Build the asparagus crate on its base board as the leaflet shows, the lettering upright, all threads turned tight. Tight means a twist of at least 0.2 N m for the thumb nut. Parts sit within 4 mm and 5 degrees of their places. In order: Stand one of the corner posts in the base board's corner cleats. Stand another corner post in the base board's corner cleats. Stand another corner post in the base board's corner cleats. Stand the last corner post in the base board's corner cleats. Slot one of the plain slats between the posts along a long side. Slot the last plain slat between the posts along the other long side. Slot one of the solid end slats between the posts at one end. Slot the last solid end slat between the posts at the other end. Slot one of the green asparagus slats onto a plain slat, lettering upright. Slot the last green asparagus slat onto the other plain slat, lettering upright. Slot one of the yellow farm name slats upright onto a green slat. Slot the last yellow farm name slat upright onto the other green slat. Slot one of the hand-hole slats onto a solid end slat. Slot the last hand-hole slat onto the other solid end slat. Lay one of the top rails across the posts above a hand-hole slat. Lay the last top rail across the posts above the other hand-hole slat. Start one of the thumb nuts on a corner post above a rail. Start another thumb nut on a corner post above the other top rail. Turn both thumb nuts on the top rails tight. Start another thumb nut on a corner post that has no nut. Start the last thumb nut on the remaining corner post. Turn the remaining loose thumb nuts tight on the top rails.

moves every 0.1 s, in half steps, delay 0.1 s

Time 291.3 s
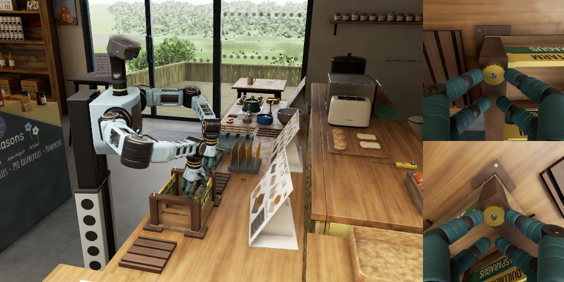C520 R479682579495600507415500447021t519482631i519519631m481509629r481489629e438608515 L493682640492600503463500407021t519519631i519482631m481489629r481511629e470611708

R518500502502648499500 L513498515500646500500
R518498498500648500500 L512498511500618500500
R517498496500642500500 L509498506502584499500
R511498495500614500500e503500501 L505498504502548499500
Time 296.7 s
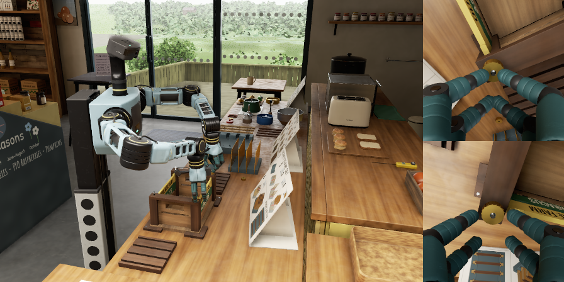C520 R486681575509600500494500600030t519476631i519523631m481522631r481478631e437609515 L501681642506600506424500564009t519512628i519487629m481495630r481505630e470609708

R497498507500458500500t500505500i500495500m500495500r500505500
hold
Rt500505500i500494500m500495500
Rt500505500i500497500m500495500r500505500
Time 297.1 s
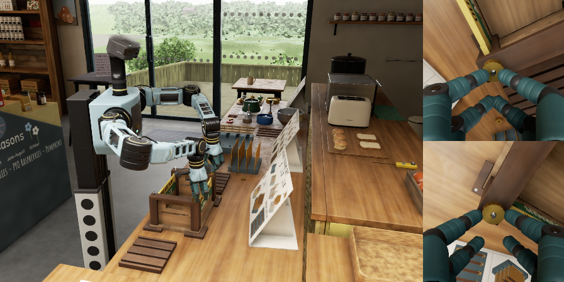C520 R486681576508600502472500596023t519480631i519520631m481519631r481481631e437609515 L501681642506600506424500564009t519512628i519487629m481495630r481505630e470609708

Rt500500499i500499499m500495500r500504500
Rt500499500m500495500r500504500
Ri500499499m500495500r500505500
Rm500495500
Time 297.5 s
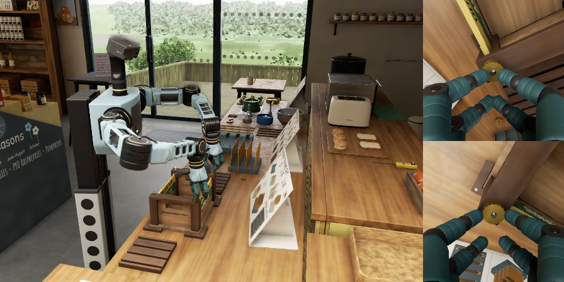C520 R486681576508600502472500596023t519480631i519520631m481514631r481486631e437609515 L501681642506600506424500564009t519512628i519487629m481495630r481505630e470609708

Ri500499500m500495500r500505500
Rm500495500r500505500
Rm500495500
Rm500495500r500505500
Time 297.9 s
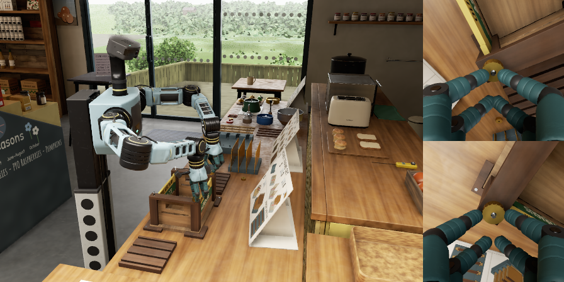C520 R486681576508600502472500596024t519480631i519520631m481508631r481491631e437609515 L501681642506600506424500564009t519512628i519487629m481495630r481505630e470609708

Rt500502499i500498499m500498499r500501499
Rt500511496i500484494m500486492r500513493
Rt500519492i500472487m500475483r500525484
Rt500524488i500464480m500468476r500532477
R498500501500512500500t500522489m500469477r500531478 L497506499500514500500
R498504497500534500500t500515493i500475486m500472480r500529481 L499506496500536500500
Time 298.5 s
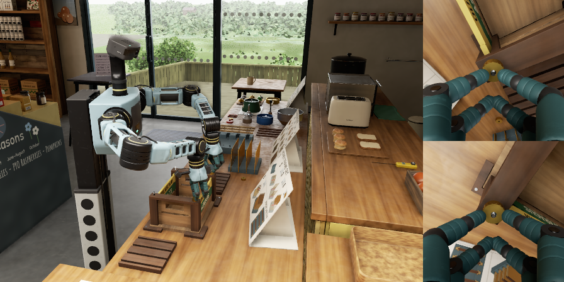C520 R486681576508600502472500596006t519489628i519511628m481504630r481494630e437609515 L501681642506600506424500564009t519512628i519487629m481495630r481505630e470609708

R500504493500554500500i500474485m500471479r500529480 L499506496500544500500
R499504491500568500500t501517492i500473484m500470478r500530479 L499506496500536500500
R499504491500562500500e504498502
R498504494502542499500
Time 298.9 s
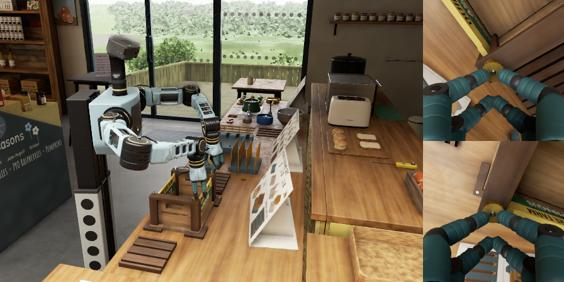C520 R486681575508600500495500600007t517488628i519511628m481504630r481494630e437610515 L501681641507600505436500577009t519512628i519487629m481495630r481505630e470609708

L496506501
hold
hold
hold
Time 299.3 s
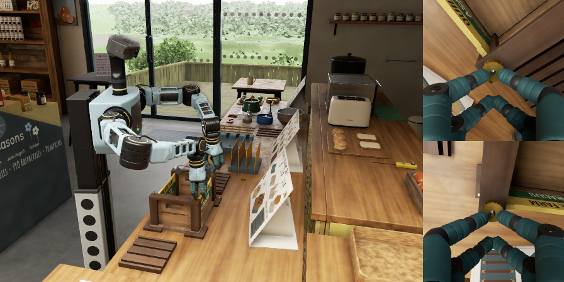C520 R486680575509600499511500599008t517487629i519512629m481504630r481494630e437609515 L501681641507600505439501579009t520512628i519487629m481495630r481505630e470609708

Rt501518491i500473484 Lm500530478r500471479
Rt501512495i500481490m500480486r500521487 Lt499490496i500520490m500521486r500480487
Rt501500500i500497499m500501498r500500498 Lt499501500i500504498m500500497r500500497
Rt501491502i500509502m500516501r500485501 Lt499510503i500492502m500484501r500515501
Rt501490503i500512503m500518502r500483502 Lt499511503i500489502m500483501r500517501
Rt501488503i500514503m500515502 Lt499513504i500488503m500485502
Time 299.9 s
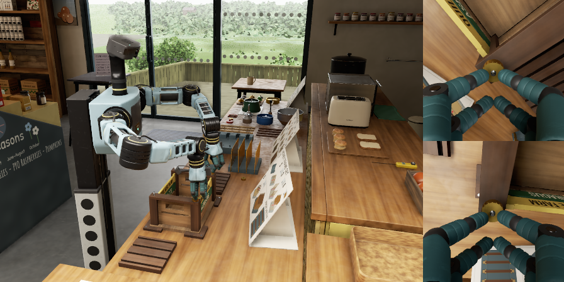C520 R486680575509600500512499599010t517486629i519512628m481511630r481489630e437609515 L501681641507600505439501579010t519513628i519487629m481489630r481511629e470609708

Rt502489503i500514503 Lt499512503i500487503r500508501
Rt501497500i500507501r500497500 Lt500503500i500487503
Rt501501500i500501500 L498498501t500499499i500495501
Rt500503499i500497500 L498486504500498500500t500497499i500501500
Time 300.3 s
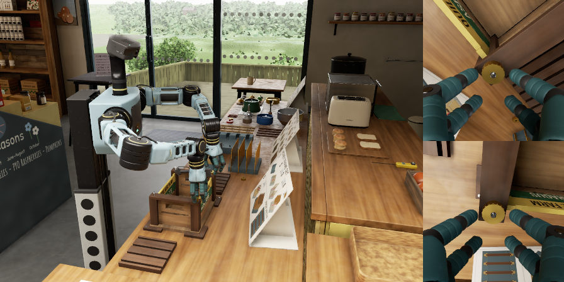C520 R486681574509600499513499599035t519475632i519526632m481522631r481478631e437609515 L501682641507600505439500579036t518525631i519474632m481478631r481522631e470609708

R497496502 L502472513500492500500t500499500m500498500r500501500
R499484503 L513466537498476501500i500503499
R511472505498500501500t500499500i500499500m500501500r500499500 L527464564494460502500r500501500
R539468512499500506500t500499500 L538468588492444503500
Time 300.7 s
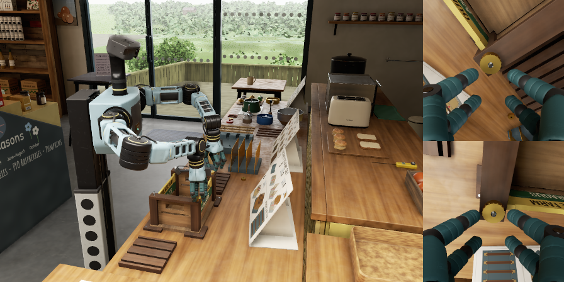C520 R486680574509600500513499599029t519477631i519523631m481522631r481478631e437609515 L502677644506600505434500575032t518524631i519475631m481477631r481523631e470608710

R569478521500500510500 L543472603492434506500
R591504528501500512500 L546478607492432506500
R596536527501500512500 L543482599494438506500
R577568521 L534486579496450505500
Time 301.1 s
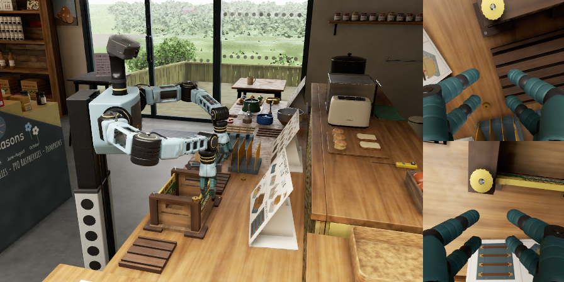C520 R497678577503600499513500599030t519476631i519523631m481523631r481477631e444608520 L509673660502600501412501547031t518524631i519476631m481476631r481523631e466606721

R551584514501500504500e546530546 L522490558498464504500
R524580508e529526531 L511494534498478501500e493494512
R508564502
R502540499
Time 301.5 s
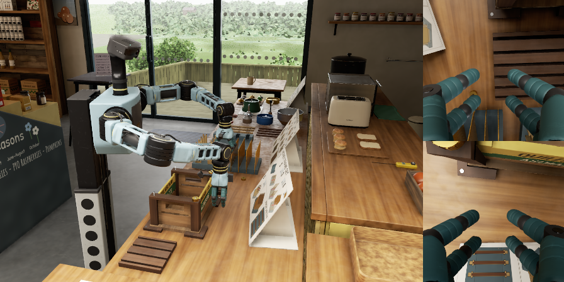C520 R506690580499600500513500599030t519476631i519523631m481523631r481477631e453612528 L514672669500600500404500528031t518524631i519476631m481476631r481523631e463606726

hold
hold
R498500501
hold
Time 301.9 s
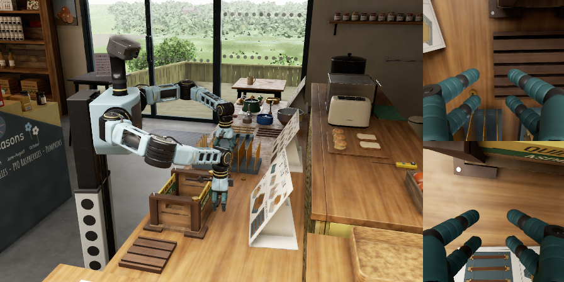C520 R506694579500600500513500599030t519476631i519523631m481523631r481477631e454614529 L514672669500600500404500528031t518524631i519476631m481476631r481523631e463605726

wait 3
L497500499
hold
hold
B501501503
B503505513
B506512527
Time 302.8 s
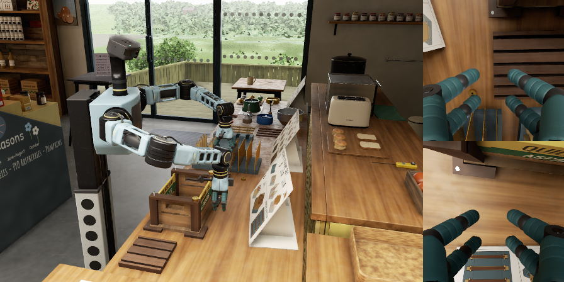C520 R507694580500600500512500599030t519476631i519523631m481523631r481477631e455614529 L513672670500600500404500527031t518524631i519476631m481476631r481523631e463605727

B509518541
B512523553
B513527563
B514530570
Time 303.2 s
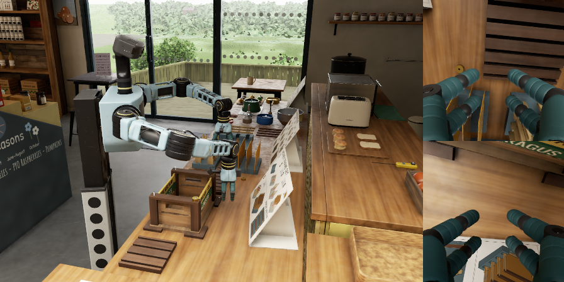C520 R517694605500600500499500600030t519476631i519523631m481523631r481477631e470614545 L512672695500600500401500514031t518524631i519476631m481476631r481523631e456606742

B515532574
B516532575
B515531572
B514529567
